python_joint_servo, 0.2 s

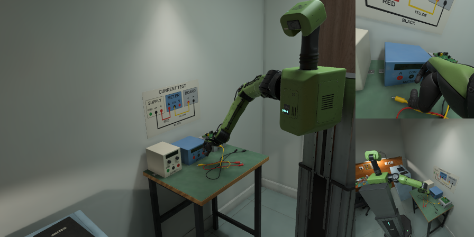R joints -52 68 99 -64 159, 218 -616 81, 31 -23 -92, -23 -96 16, 8, tips 17 30 106, 18 63 107, 6 44 75, -10 40 66. Torso joints 818. Base. Camera 869 796 801, -32 -90 -29, -93 35 -8
arm.servo_j([-0.910, 1.188, 1.735, -1.125, 2.779])
arm.gripper.move(0.008)
arm.move_thumb(0.017, 0.030, 0.106)
arm.move_index(0.018, 0.063, 0.107)
arm.move_middle(0.006, 0.044, 0.075)
arm.move_ring(-0.010, 0.040, 0.066)
torso.move(0.818)
base.move(0.000, 0.000, 0.000)

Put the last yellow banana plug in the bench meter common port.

arm.servo_j([-0.919, 1.157, 1.633, -0.884, 2.803])
arm.move_index(0.018, 0.062, 0.107)
arm.move_middle(0.006, 0.044, 0.074)
